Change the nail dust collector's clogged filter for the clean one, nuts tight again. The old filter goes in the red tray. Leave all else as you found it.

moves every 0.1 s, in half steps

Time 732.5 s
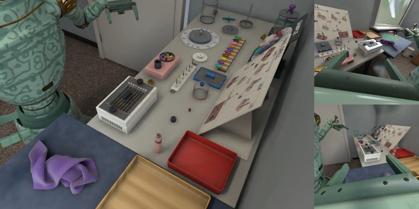C549 R404634350574517566568473431110e311665343 L463632490525526407403502475110e394662549

hold
B501503496
B502510484
L501500502 B505521468
B507531453
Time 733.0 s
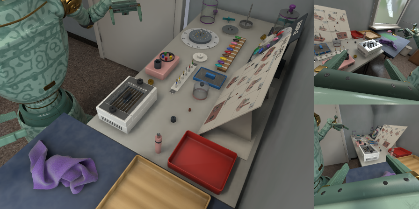C549 R401634350577517562564473428110e309665348 L467631487521526406402502479110e401662550

B510538442
R501498502 B511542434
B512546428
B512546429
B512543433
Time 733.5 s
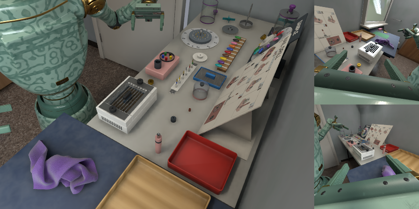C549 R392634355590517540543473414110e301665374 L491632470495526404400502506110e440662548

B510538442
B508531452
B505521467
B503511482
hold
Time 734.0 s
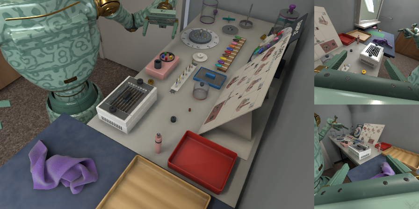C549 R387634358595517527531474409110e300665392 L501632458482526405402502519110e464662542

hold
hold
hold
hold
hold
R515500505511504511460 L496502491506502493460
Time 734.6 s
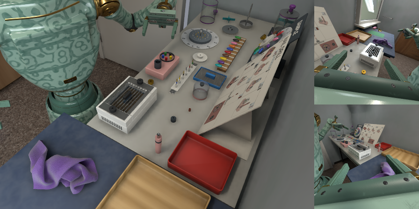C549 R387634358595517528531474409110e300665392 L501632459482526405402502519110e464662542

R534502508525508524460 L494504481513504484460
R555506512542514539460 L497508471520506476463
R569508514552520547475e525468431 L501510467526510469500
R576508516557526552500e542466419 L508510462528512469500
R577506518556532555500e558464415 L511510459528514469500
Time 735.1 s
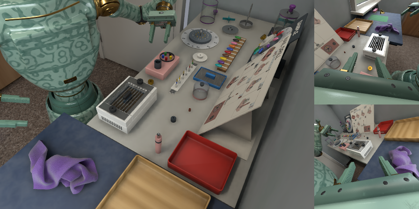C549 R404636362587542526515526405067e305659377 L501634450484550415407520530052e478653544

R577506518553538554500e574462417 L508510453529516471500
R576506516550542553500e591462423 L502510449529516471500
R575506514550546551500e603460431 L495512448529518471500
R576504516548550552500e615456439 L486514447530520472500
R576504516543554551500e622452451 L479514450529520475500
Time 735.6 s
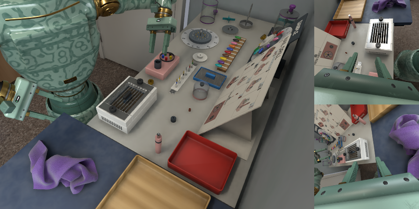C549 R423637366571568521465559427052e330649358 L501637437487573433419532550052e502630538

R577502518538558549500 L471514456529522475500
R579502519534562549500 L463514463529524477500
R580504521531564548500e618430481 L460516471530524479500
R578508521528566545500e603414487 L457518481531526481500
R573512524523570545500e596412496 L454520489532526482500
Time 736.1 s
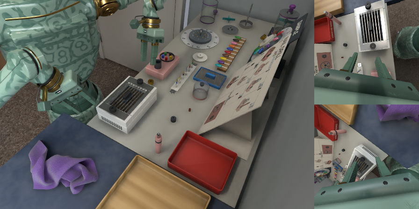C549 R444639371544589513413546481052e361631351 L492642428492591459440529574052e516599520

R564516528518572542500e593420511 L462518488531528485500
R556520531513574540500e592430522 L473520483531528487500
R546524533507572538500e584438530 L481520482530526488500
R536528535504570535500e578454537 L485518485528526490500
R527526532502562530500e563464536 L487516486526522494500
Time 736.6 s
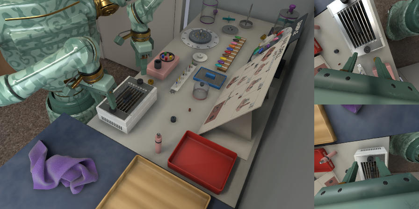C549 R458645379514599504412511546052e384614357 L485647424498599487464511593052e517578494

R517524530499552522500e551476533 L488514488520518496500
R511520521496538517500 L490510491514514496500
R507516517496524510500 L493508494509510496500
R502506510498512505500
R500500504
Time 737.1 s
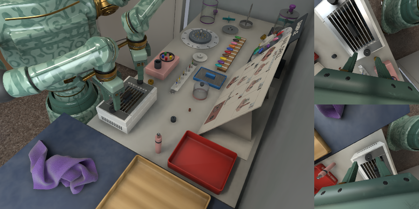C549 R461650384500600499430500571052e393610364 L483650421500600500475500597052e515574482

hold
hold
hold
R498514505502500499490 L501518502501500502490
R496530510 L502536504
R495538509 L502544504
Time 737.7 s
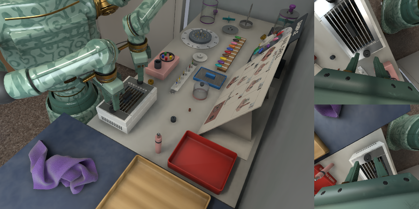C549 R461652385500600500430500571042e393613363 L483653422500600500475499597042e516575482

R496536506 L501542502
R497532503 L499534503
R498522501 L499526503e506518493
R498512501
hold
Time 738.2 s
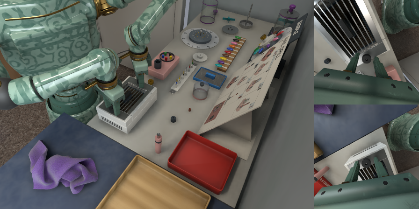C549 R460661385500600500430500571042e392618363 L484662422499600501475499597042e517579479

L498498501
R498498501500500500460 L498500501500500500460
R500498500500500500460 L500500500500500500460
R500498500500500500466 L500498500500500500466
R499498503
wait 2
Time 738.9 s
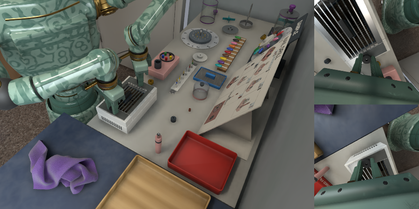C549 R460661385500600500430500571023e392618363 L483662422499600500475499597023e517579479

R499498503500456500500 L500498500500456500500
R499498503500410500500 L500498500500412500500
R499498503500390500500 L500498500500392500500e503510503
R499498503500390500500 L500498500502390499500
R499498503500390500500 L500498500502390499500e505512502
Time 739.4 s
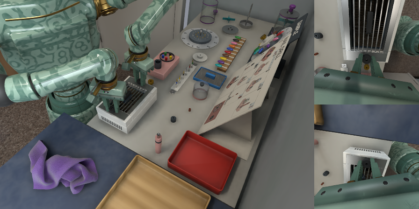C549 R460661385500600500402500518023e392613362 L483662422499600500424499565023e518581480

R498498501500392500500 L500498500502390499500
R498498501500392500500 L500498500500392500500e505516502
R498498501500392500500 L500498500502392499500
R498498501500392500500 L500498500502392499500
R498498501500392500500 L500498500502392499500e504514500
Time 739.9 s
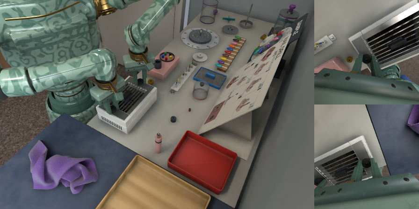C549 R460661385501600500432500427023e391606362 L483662422499600500404499471023e519584481

R498498501501392502500 L500498500502392499500
R498498501501392502500 L500498500502392499500
R498498501500392500500 L500498500502390499500e502508499
R498498501500392500500 L500498500502390499500
R498498501500390500500 L500498500502390499500e504514500
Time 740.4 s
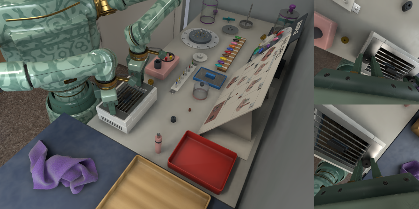C549 R460661385501600500525500403023e391601362 L483662422499600500473500404023e520587481

R498498501500392500500 L500498500502392499500
R498498501500392500500 L500498500502392499500
R498498501501392502500e499490503 L500498500502392499500e504514498
R498498501501392502500 L500498500502392499500
R498498501500398500512 L500498500502400499512
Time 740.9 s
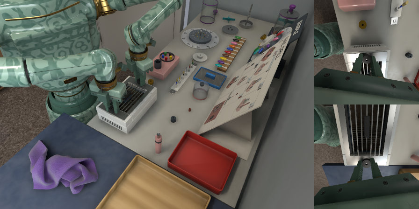C549 R460661385501600500595499469023e391597363 L484662422500600499567500425023e521591482

R499498503500442500500 L500498500503444501500
R498498501500494500500 L498498501503492501500
R500498500501550502500 L499498503500548500500e501500502
R500498500501590502500 L498498501498590501500
R501498502500608500500 L498500501500610500500
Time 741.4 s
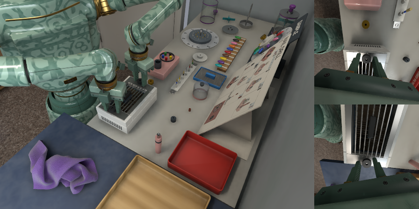C549 R460660385500600501595500470035e391597363 L484662422499600500568500426035e521590482

R498498501498612501500 L498500501500612500500
R498500501498612501500 L498498501498612501500e497492497
R501500502500612500500e499522498 L501498502498612501500
R501500502499612498500 L501500502497612499500
R498500501500612500500 L500500500497612499500
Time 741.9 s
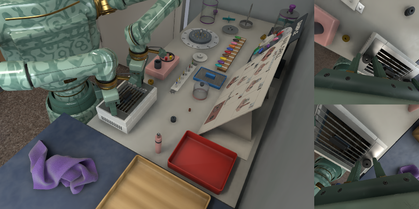C549 R460660386500600501524500403035e391602362 L484662422499600500472500404035e520587481

R498498501500610500500 L498498501500612500500e497490497
R498498501498612501500 L498498501500612500500
R498500501498612501500 L500498500500612500500
R501500502500612500500 L500498500498610501500
R501498502500610500500 L498498501498610501500e499494503
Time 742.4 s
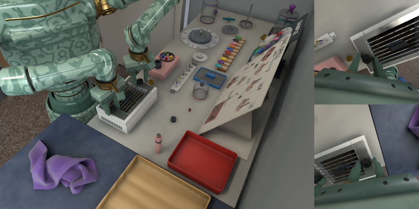C549 R460660385500600501429501430035e391606362 L484662422500600500403500475035e518583480

R498498501500610500500e503528501 L499500503498610501500
R498500501498612501500 L501500502500612500500
R498500501498612501500 L500498500500612500500
R501498502500610500500 L498498501500612500500
R501498502500610500500 L498498501498610501500e497496499
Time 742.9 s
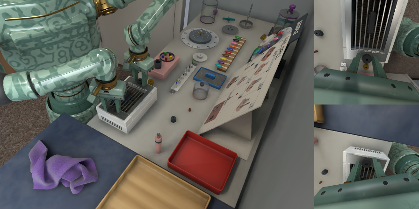C549 R460660385500600501403500523035e392613362 L484662422500600501428499569035e517580480

R500500500500612500500 L500500500498612501500
R500500500498604501465 L500500500498604501465
R498500501498568501500e501504502 L498498501500568500500
R498498501500530500500 L498498501500532500500
R498498501500510500500
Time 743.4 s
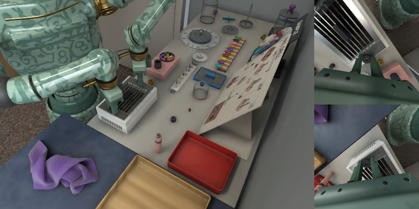C549 R460660385500600500443500582023e392616363 L484662422499600500491500600024e517578480

hold
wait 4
L496496502
hold
hold
R498498501500452500500 L496496502500454500500e503508501
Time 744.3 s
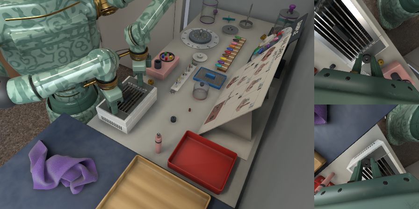C549 R460660385500600501441500581023e392616363 L484662422499600500490500599024e517578480

R498498501500406500500 L496496502500408500500
R498498501500388500500 L496496502502388499500
R498498501500388500500 L496496502502386499500e506510504
R498498501500386500500 L498496501502384499500
R498498501500386500500 L498496501500384500500
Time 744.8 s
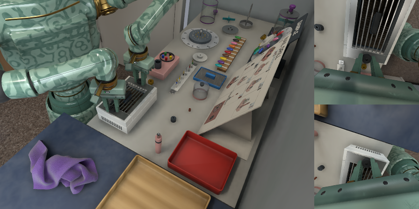C549 R460660385500600500400500491023e391609362 L484662422500600500410500543024e518581480

R498498501500386500500 L498496501500386500500e503510503
R498498501500388500500 L498496501500386500500
R500498500500386500500 L498496501500384500500e506516504
R500498500500386500500 L498496501500386500500
R500498500500386500500 L498496501501388502500
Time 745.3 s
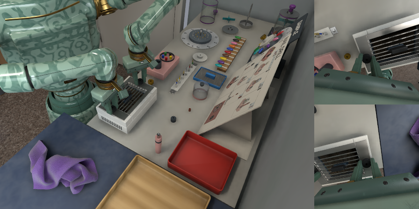C549 R460660385500600500457500410023e391603362 L483662422500600500417500444024e519584481

R500498500500386500500 L498496501503386501500e504514500
R500498500502386499500e501486502 L498494501502386499500
R500498500502386499500 L500494500500386500500
R501498502500386500500 L500494500500386500500
R501498502500386500500 L500494500502386499500
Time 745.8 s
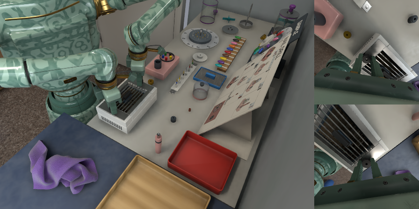C549 R460660385500600500548500412023e391598363 L483662422500600500497500400024e520587481

R499498503500386500500 L498494501502386499500e504512500
R499498503500386500500 L499494503502386499500
R499498503500386500500 L499494503502386499500
R499498503500394500511e499492503 L499494503502394499512e503512501
R499498503500438500500 L499494503501438502500
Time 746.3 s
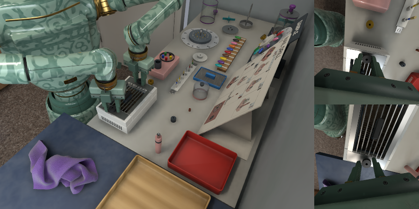C549 R460660385501600500600499502034e392595363 L483662422500600500587500451036e521591482

R498498501500492500500 L499496503501492502500
R498498501500550500500 L498500501500550500500
R500498500500592500500 L498500501500590500500
R500498500500610500500 L498498501500608500500
R498500501500610500500 L500500500500610500500e499490498
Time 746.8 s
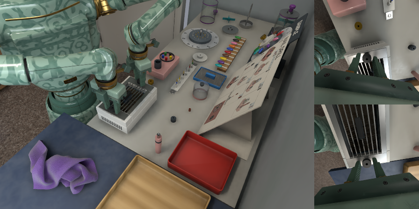C549 R460660386500600500582500443034e392596363 L483661422499600500543500410036e520588482

R498500501500612500500 L500500500500614500500
R500498500500612500500 L499500503498614501500
R500498500500612500500e498522496 L499498503497612499500e496488502
R499498503500612500500 L498498501497612499500
R499500503500612500500 L500498500500612500500
